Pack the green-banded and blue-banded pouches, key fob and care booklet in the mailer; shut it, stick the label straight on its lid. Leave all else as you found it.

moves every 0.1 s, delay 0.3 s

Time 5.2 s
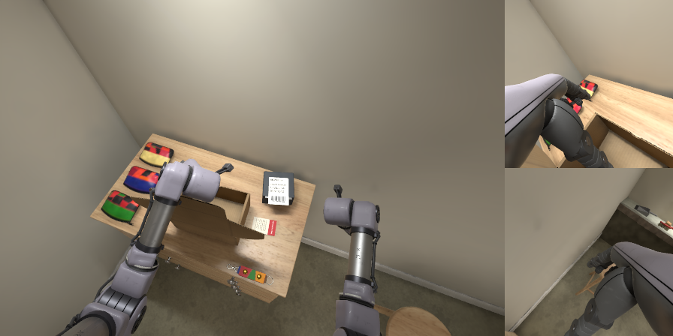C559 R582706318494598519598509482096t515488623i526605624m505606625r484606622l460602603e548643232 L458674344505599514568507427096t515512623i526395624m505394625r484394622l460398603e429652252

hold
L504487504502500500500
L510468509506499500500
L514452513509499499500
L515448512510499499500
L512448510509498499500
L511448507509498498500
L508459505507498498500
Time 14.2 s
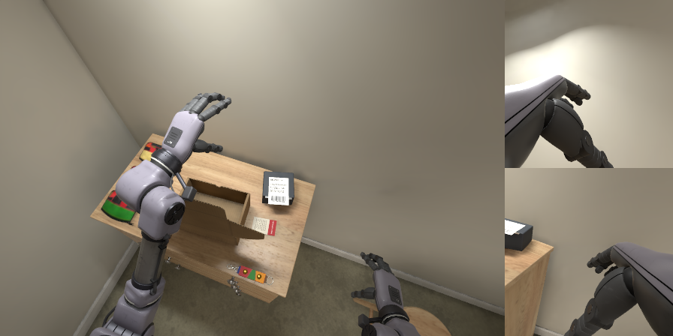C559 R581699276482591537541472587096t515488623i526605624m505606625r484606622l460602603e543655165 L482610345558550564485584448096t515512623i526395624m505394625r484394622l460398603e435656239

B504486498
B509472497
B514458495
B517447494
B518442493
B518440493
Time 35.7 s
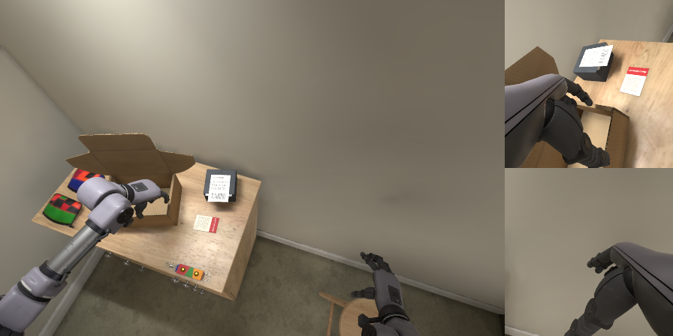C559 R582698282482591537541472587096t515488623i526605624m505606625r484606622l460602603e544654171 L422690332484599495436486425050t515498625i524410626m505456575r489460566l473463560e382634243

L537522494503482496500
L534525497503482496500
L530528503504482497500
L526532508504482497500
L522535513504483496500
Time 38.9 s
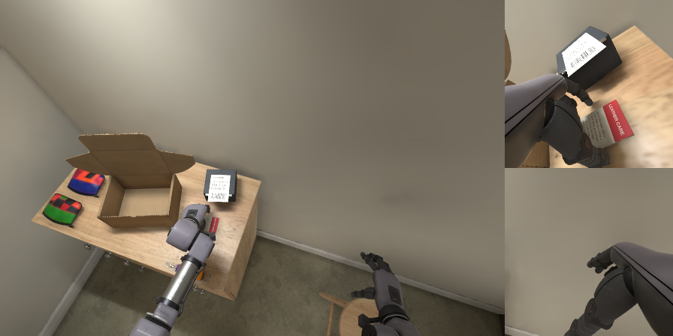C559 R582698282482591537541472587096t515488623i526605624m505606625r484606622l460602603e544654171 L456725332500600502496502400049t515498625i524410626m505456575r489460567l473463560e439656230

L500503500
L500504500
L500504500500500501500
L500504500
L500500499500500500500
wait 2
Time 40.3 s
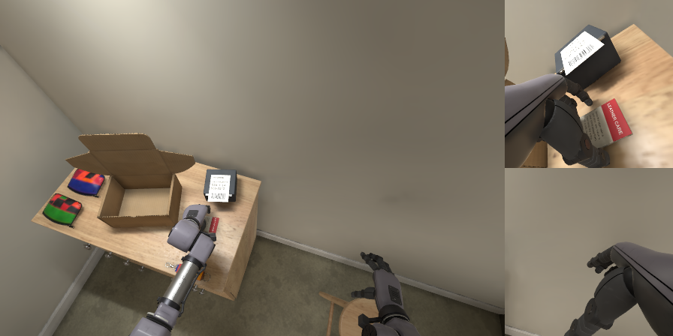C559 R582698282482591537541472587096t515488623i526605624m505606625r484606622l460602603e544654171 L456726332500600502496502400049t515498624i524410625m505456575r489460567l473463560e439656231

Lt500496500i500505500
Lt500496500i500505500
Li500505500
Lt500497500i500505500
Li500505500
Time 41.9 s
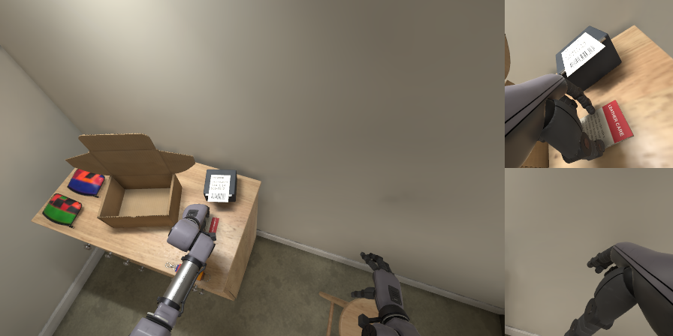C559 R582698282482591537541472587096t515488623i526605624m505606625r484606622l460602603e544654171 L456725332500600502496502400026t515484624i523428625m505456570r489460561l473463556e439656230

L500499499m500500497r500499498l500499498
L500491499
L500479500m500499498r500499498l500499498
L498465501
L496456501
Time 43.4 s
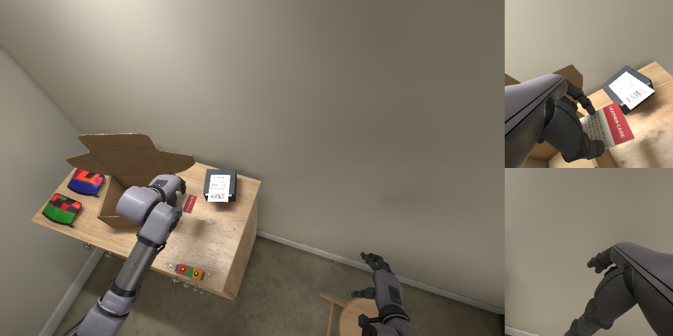C559 R582698282482591537541472587096t515488623i526605624m505606625r484606622l460602603e544654171 L439675338500600502486502401027t514484624i523429625m505455563r488458556l472461551e409650239

L449498516500509500500
L451512517500508499500
L458528514500507499500
L465541512500506499500
L471548509501504499500
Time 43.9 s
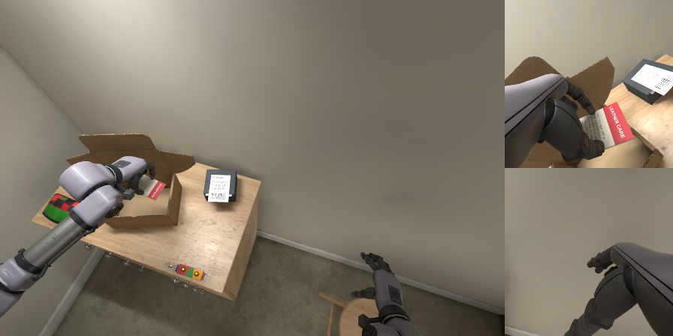C559 R582698282482591538541472587096t515488623i526605624m505606625r484606622l460602603e544654171 L414670346500600501471501404027t514484624i523429625m505455563r488458556l472461551e370619248

L474548508501504500500
L484531504
L495511502
hold
hold
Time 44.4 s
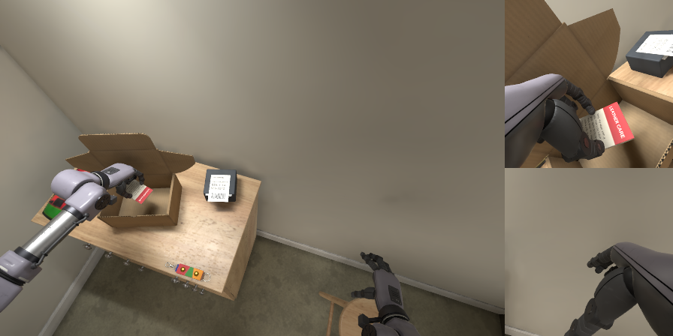C559 R582698282482591537541472587096t515488623i526605624m505606625r484606622l460602603e544654171 L400690350501600501464502407027t514484624i523429625m505455563r488458556l472461551e374624249

L500516500
L500532500
L502541500
L501540500
L500538500
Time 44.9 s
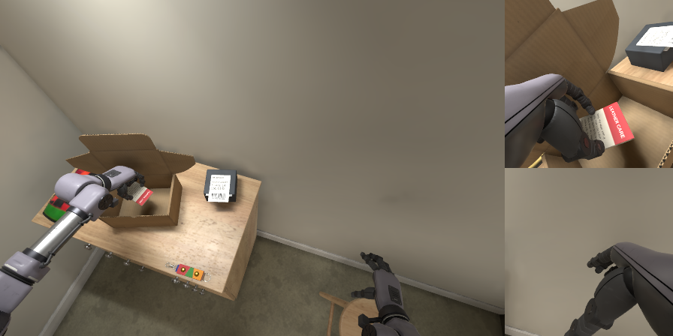C559 R582698282482591537541472587096t515488623i526605624m505606625r484606622l460602603e544654171 L399695350501600502464502407027t514484624i523429625m505455563r488458556l472461551e377628249

L500537500
L500533500
L501526500
L500520500
L500516500
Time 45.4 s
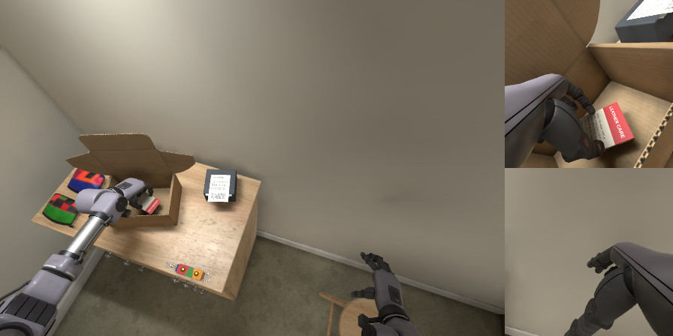C559 R582698282482591537541472587096t515488623i526605624m505606625r484606622l460602603e544654171 L399716351501600502464502407027t514484624i523429625m505455563r488458556l472461551e391638251

L500509500
L500503500
hold
hold
Lm500500499r500499499l500499500
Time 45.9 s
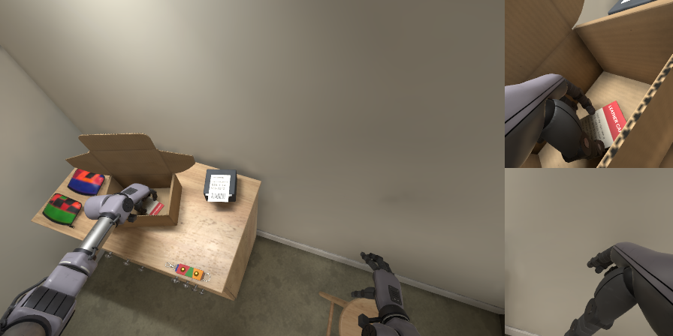C559 R582698282482591537541472587096t515488623i526605624m505606625r484606622l460602603e544654171 L400724350501600502464502407027t514484624i523429625m505455563r488458556l472461551e397641255

Lt502493499i500505499m500500502r500500502l500500502
L500500501t501502500i500494500m500501507r500501505l500501504
Lt501508500i501487500m500500508r501504508l501503506
Lt500510500i501485500m500500506r500502507l501502506
Lt500507500i501490500m500500505r500501505l500501505
Li500497500
hold
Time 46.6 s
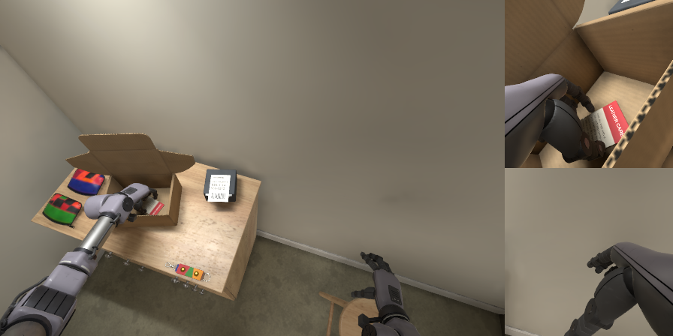C559 R582698282482591537541472587096t515488623i526605624m505606625r484606622l460602603e544654171 L400724351501600502464502407038t515490625i524418625m505456571r489461563l473463557e398641255

hold
hold
L500487499
L500473499
L499464500
L500460500
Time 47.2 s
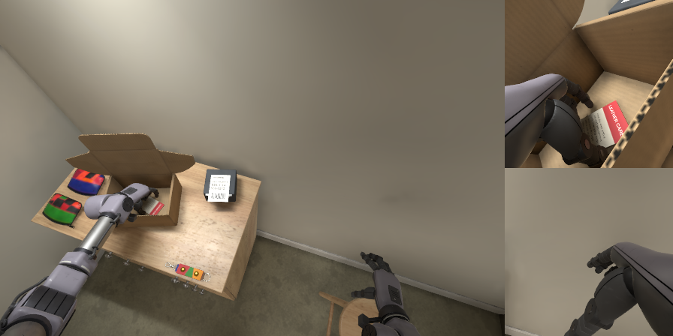C559 R582698282482591537541472587096t515488623i526605624m505606625r484606622l460602603e544654171 L400724351501600502464502407042t515493624i524415625m505456574r489460566l473463560e398641255

L500457500500501499500
L499456500
L499456500
L500459500
L501474500
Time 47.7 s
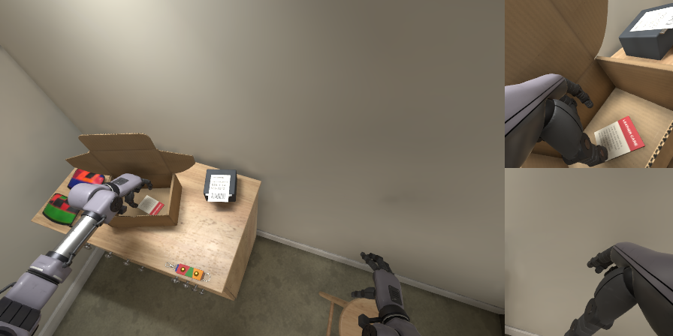C559 R582698282482591537541472587096t515488623i526605624m505606625r484606622l460602603e544654171 L399703350501600502463502407042t515493624i524415625m505456574r489460566l473463560e386635249

L501491500
hold
hold
hold
Lt500502500i500497501m500500504r500500501
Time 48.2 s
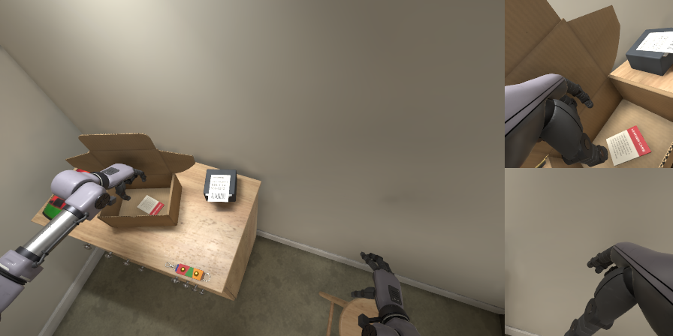C559 R582698282482591537541472587096t515488623i526605624m505606625r484606622l460602603e544654171 L400690350501600502463502407042t515493624i524415625m505456574r489460566l473463560e375625249

Lt500508501i501490501m500497521r500502513l500501505
Lt500514500i501487501m500476543r500490539l500499526
Lt500516498i502484498m500452544r497454553l496475546
Lt500511498m500443528r495436541l489445540
Lm500460509r495446516l488441518
Lm500480500r497472500l492463499
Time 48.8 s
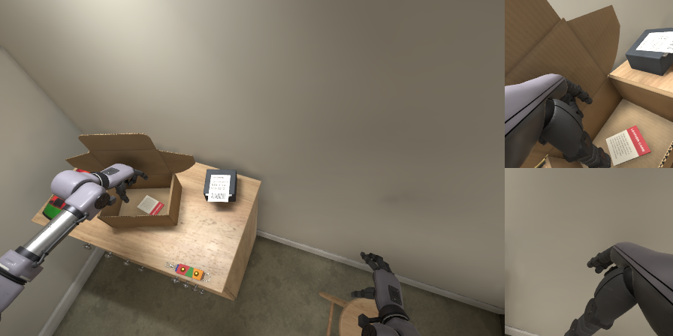C559 R582698282482591537541472587096t515488623i526605624m505606625r484606622l460602603e544654171 L400690350501600502463502407073t515506625i525400626m505435617r489450606l473461588e375625249

Lr499490498l496484494
L502499497t501499501i500502501m500502500r500500499l502508503
L512497484500499500500t500496501i499505501m500507500r501506500l502510504
L524494470500498500500t500492501i499508500m500510500r501510500l502511503
L531495460t500490501i499510500m500511500r501510500l501504500
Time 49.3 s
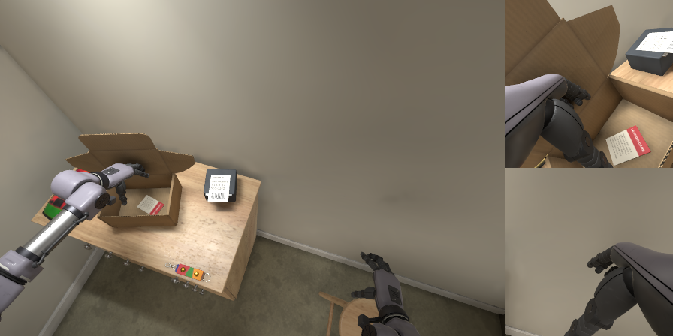C559 R582698282482591537541472587096t515488623i526605624m505606625r484606622l460602603e544654171 L400690350501600502463502407096t515512623i526395625m505394625r484395622l461403606e375625249

L531498461499498500500t500488501i499510500m500511501r501510500l501504500
L532501460i499510500m500511500r501510500
L532505460499498500500t500495499i499510500m500506500r500505500
L531508460t500494499i500504500m500505500r500505500
L531511461499499500500m500501500r500504500
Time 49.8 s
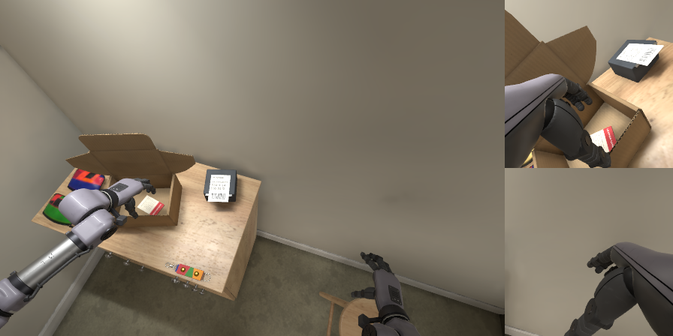C559 R582698282482591537541472587096t515488623i526605624m505606625r484606622l460602603e544654171 L413688334500600502466502406074t515498625i525409626m505410626r485409622l464416609e371623238

L530513462499499500500t500493500i500505500m500504500
L530514463499498500500t500499500i500501500m500501500r500501500
L529517463t500498500i500502500m500502500r500501500
L529521463499499500500t500490499i500504499m500503499
L528525465499499500500t500499500i500501500m500501500
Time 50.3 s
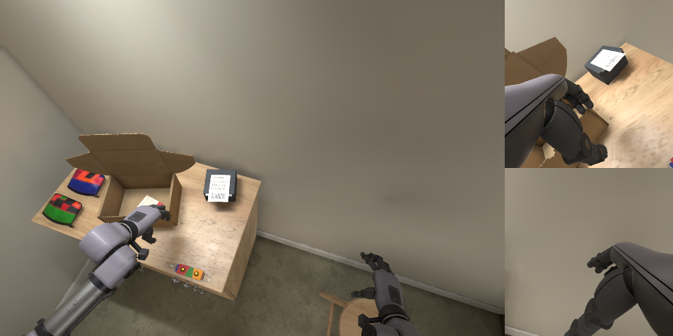C559 R582698282482591537541472587096t515488623i526605624m505606625r484606622l460602603e544654171 L429693313500600501468501405058t515490624i524417626m505417625r486417622l464417610e384636218

L527527467t500501500
L525530468500499500500
L523529470500498500500i500499500
L515519480
hold
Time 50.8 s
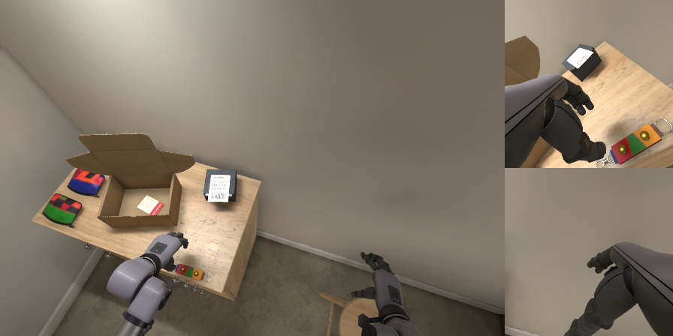C559 R582698282482591537541472587096t515488623i526605624m505606625r484606622l460602603e544654171 L444706293500600500471500404055t515488624i524418625m505418625r486417622l464417610e419646193

L499500501
L500500501
L500503500
L498513500
L497524501
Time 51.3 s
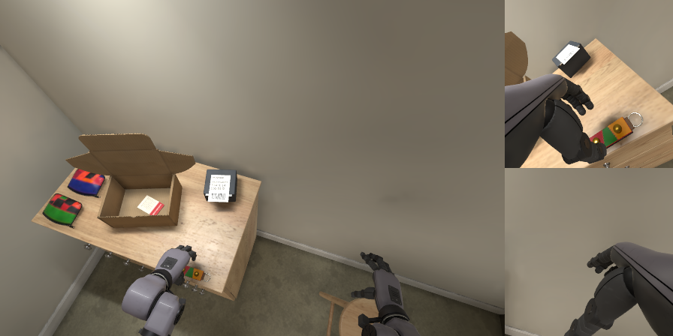C559 R582698282482591537541472587096t515488623i526605624m505606625r484606622l460602603e544654171 L448711288500600500472500404055t515489624i524418625m505418625r486417622l464417610e427645188

L497528501
L498526500
L499521499
L500517500
L500509500
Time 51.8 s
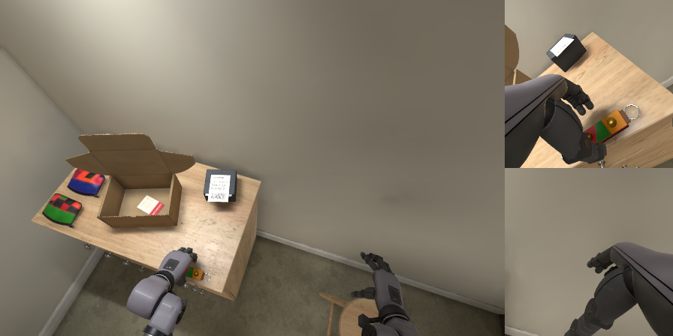C559 R582698282482591537541472587096t515488623i526605624m505606625r484606622l460602603e544654171 L447722289500600500472500404055t515489624i524418625m505418625r486417622l464417610e426646191

hold
hold
Lm500499500
L499502499t500498500i500502500m500501500r500502500
L499502499499499500500t500495500i500505500m500505500r500505500l501503500
L498503498498499500500
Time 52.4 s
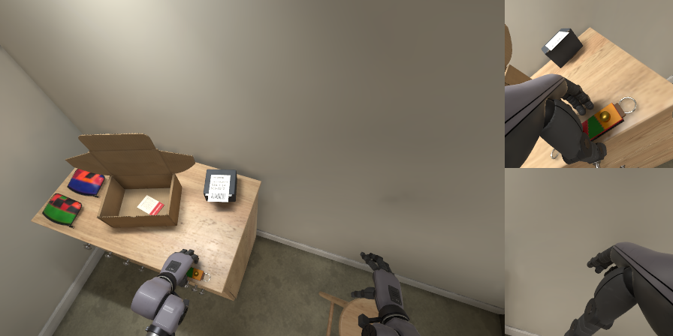C559 R582698282482591537541472587096t515488623i526605624m505606625r484606622l460602603e544654171 L447726289500600501472501404055t515489624i524418625m505419625r486417622l464417610e426647192

Lt500495500i500505500r500505500l501503500
Lt500496500i500505500m500504500r500505500l501503500
Lt500496500m500504500r500505500l501503500
Lt500496500m500504500r500505500l501503500
Lt500496500i500505500m500504500r500505500l501503500
Lt500501500m500504500r500505500l501503500
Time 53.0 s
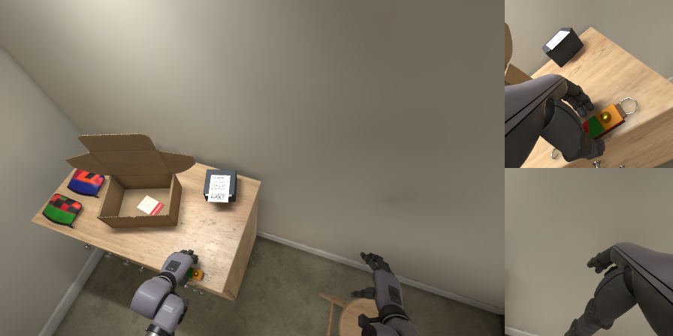C559 R582698282482591537541472587096t515488623i526605624m505606625r484606622l460602603e544654171 L447726289501600500473500404046t515483624i523420625m505423625r487424622l465421610e426647192

Lm500504500r500505500l501503500
Lm500504501r500505500l501503500
Li500501500m500504500r500505500l501503500
Lm500505500r500505500l501504500
Li500499500m500505500r500506500l501504500
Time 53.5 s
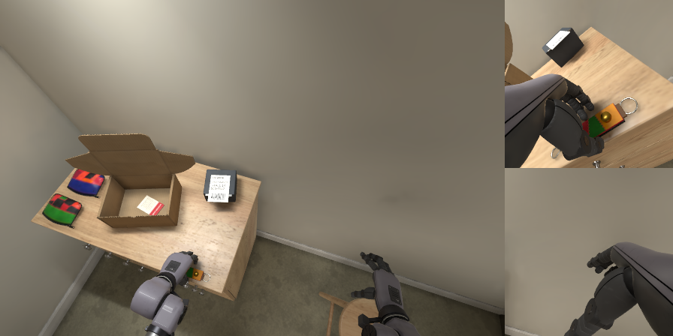C559 R582698282482591538541472587096t515488623i526605624m505606625r484606622l460602603e544654171 L447726289501600500473500404040t515481624i523421626m505430625r487432622l466426610e426647192

Lm500504500r500506500l501505500
Lm500505500r500501500l501505500
Ll501506500
L499501497m500505500l501506500
L499494497t500494500i500502500m500500499r500496500l500499500
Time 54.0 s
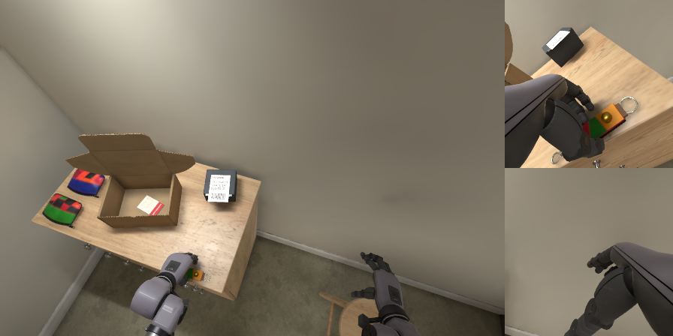C559 R582698282482591537541472587096t515488623i526605624m505606625r484606622l460602603e544654171 L447726289501600500473500404038t515482624i523421625m505437625r488440622l468433610e426647192

L499484498t500489498i500505499m500500499
L499470502t501484497i499507499m500502498
L497460506500499500500t500488497m500505498
L490459515501498500500t500490499i500504500m500510498r500503499l500501500
L482463524501497500500t500492499i500503500m500511497
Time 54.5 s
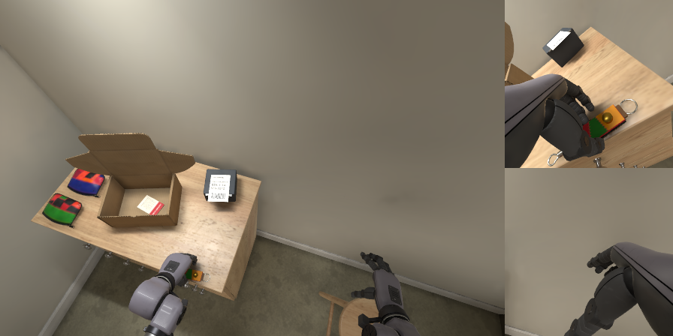C559 R582698282482591537541472587096t515488623i526605624m505606625r484606622l460602603e544654171 L447723288500600499473499404035t515480624i523423625m505437625r488436622l468435610e425646191

L476467532501496500500m500512496l500502500
L474470536501495500500t500488498i500502500m500512496l500502500
L472474538502495500500
L471479538502495500500
L470483539502494500500
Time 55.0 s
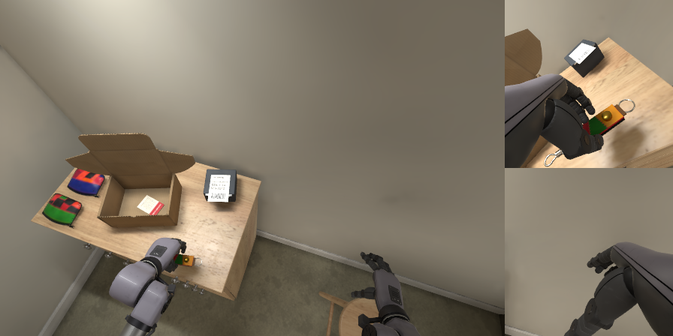C559 R582698282482591537541472587096t515488623i526605624m505606625r484606622l460602603e544654171 L440704297501600501477501403029t516477624i523430625m505436626r488437621l468436610e413645196

L470486540502494501500
L470487541502494501500
L469487542502494500500
L469489542502494500500
L469492541502495500500
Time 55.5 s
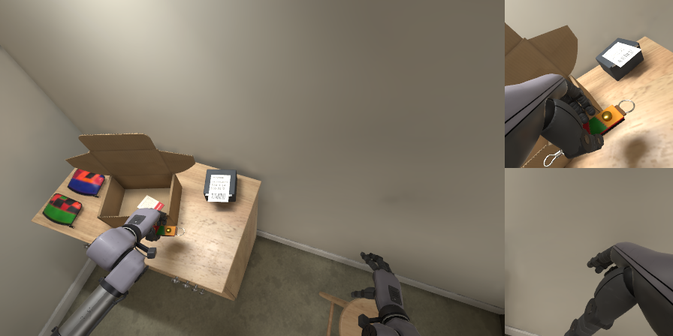C559 R582698282482591537541472587096t515488623i526605624m505606625r484606622l460602603e544654171 L425693318500600503487503401028t516477624i522431625m505436627r488437621l469437610e390640216

L469498540503495501500t498488497
L469503541503494501500
L470509540502494500500
L472510538502494500500
L482507524
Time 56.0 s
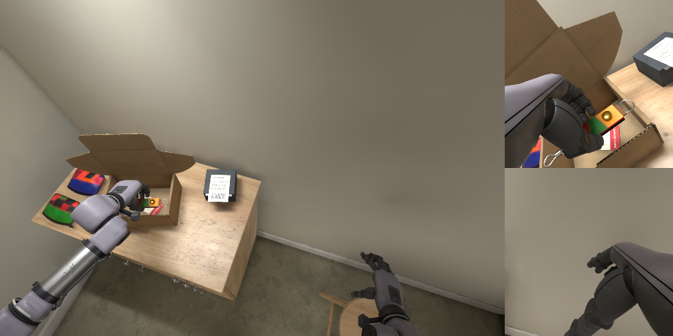C559 R582698282482591538541472587096t515488623i526605624m505606625r484606622l460602603e544654171 L408689340500600507497507400028t516477624i522431625m505436627r488437621l469437610e380633235

L494504508
hold
Lt500488498m500512495r500500501
hold
hold
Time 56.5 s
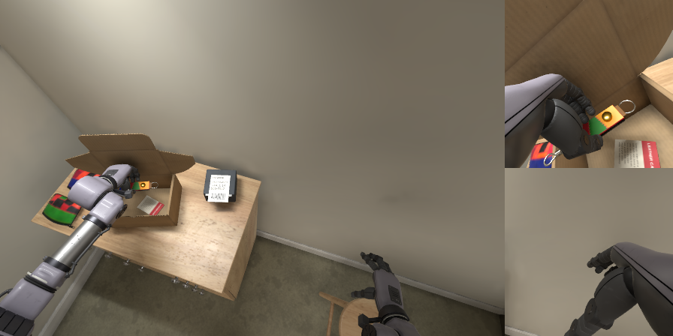C559 R582698282482591537541472587096t515488623i526605624m505606625r484606622l460602603e544654171 L397692355500600509504509400028t515477624i522431625m505436627r488437621l469437610e384635246

L501515500r500503499
L501530500501500500500
L502539500
L501538500
L501536501m500513494r500501500
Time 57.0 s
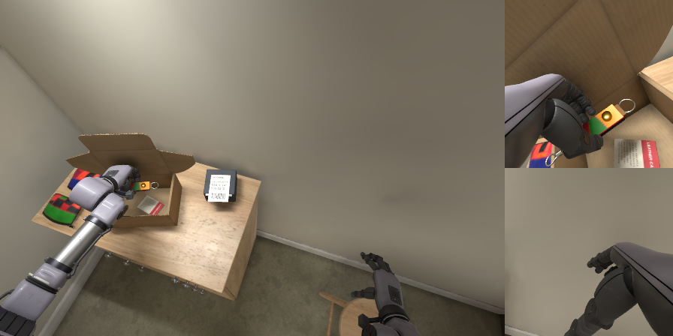C559 R582698282482591537541472587096t515488623i526605624m505606625r484606622l460602603e544654171 L397694355499600509504509401028t515477625i522431625m505436627r488437622l469437610e386636246

L501535500501500500500
L501530499
L500524500t499487497m500511495
L500518500
L500514500
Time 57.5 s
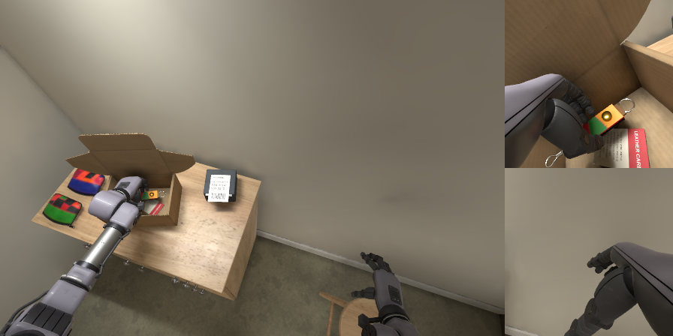C559 R582698282482591537541472587096t515488623i526605624m505606625r484606622l460602603e544654171 L398715355500599510504510401028t516478625i522431625m505437626r488438622l469437610e400645248

L500509500
hold
hold
hold
hold
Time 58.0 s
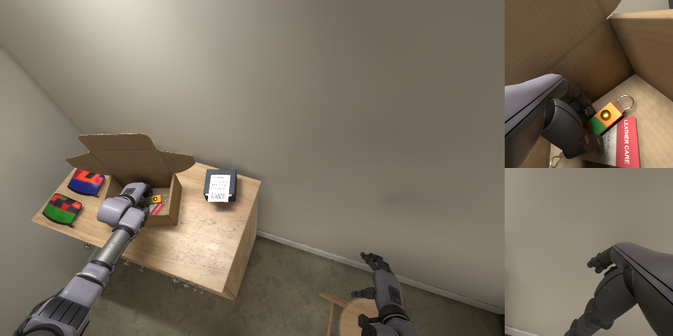C559 R582698282482591537541472587096t515488623i526605624m505606625r484606622l460602603e544654171 L398723355500599511504511401028t515477625i522431625m505437626r488438622l469437610e404646251

hold
L500501499t499494499m500506498r500499500
Lt499500500m500501500r500501500
Lt500501500i500499500m500499500r500499500l500499500
Lt500501500
Lt500501500i500498500m500500499r500498500l500498500
Lt500502500i500498500m500500499r500498500l500498500
